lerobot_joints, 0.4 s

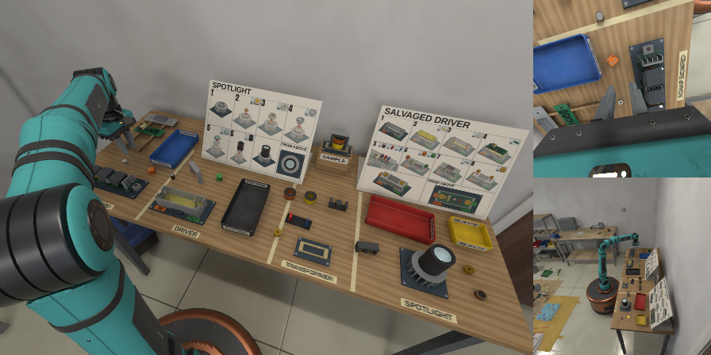R joints -60 6 94 -2 81 -48, 396 564 125, 1 -4 -100, -95 -32 0, 25. Base. Camera 158 -193 674, 56 40 -73, 60 -80 2
{"j1.pos": -59.8, "j2.pos": 6.4, "j3.pos": 93.9, "j4.pos": -1.6, "j5.pos": 81.0, "j6.pos": -48.3, "grip.pos": 22, "forward.pos": 0.0, "left.pos": 0.0, "turn_left.pos": 0.0}

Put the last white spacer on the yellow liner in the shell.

{"j1.pos": -63.4, "j2.pos": 14.5, "j3.pos": 89.3, "j4.pos": -0.1, "j5.pos": 75.9, "j6.pos": -45.4, "grip.pos": 22, "forward.pos": 0.0, "left.pos": 0.1, "turn_left.pos": 0.0}
